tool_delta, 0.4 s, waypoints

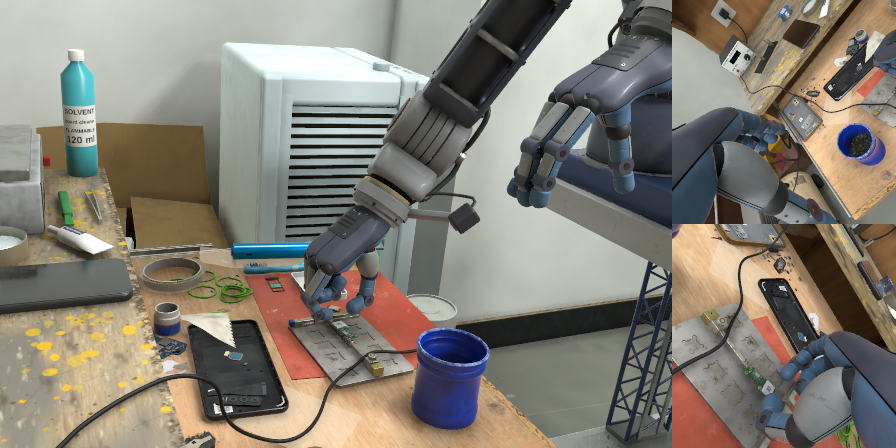R 29 345 640, 0 100 0, -83 0 -56, 10, tips 15 23 91, 15 55 91, 5 37 62, -8 34 55. L 197 141 504, 0 100 0, 93 0 38, 81, tips 13 10 103, 18 -89 104, 3 -89 105, -11 -90 102. Camera 368, 3 35 94, 100 -8 0

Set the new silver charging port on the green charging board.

R476491482500500467493t500505500i501495500m500500500r500500500 L500500500500500500500
